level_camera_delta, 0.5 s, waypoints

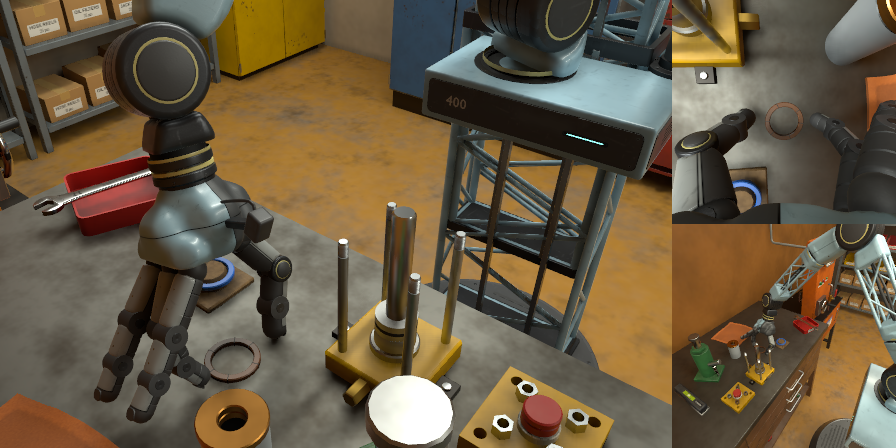R -105 470 446, 20 94 -29, -69 -8 -72, 75, tips 0 -52 176, 30 122 160, 0 47 178, -30 124 158. Base. Camera 1398, 0 58 81, 100 0 0

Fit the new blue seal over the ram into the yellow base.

R495477514494500493504t500499501i500504496m500502500r500501499 B500500500
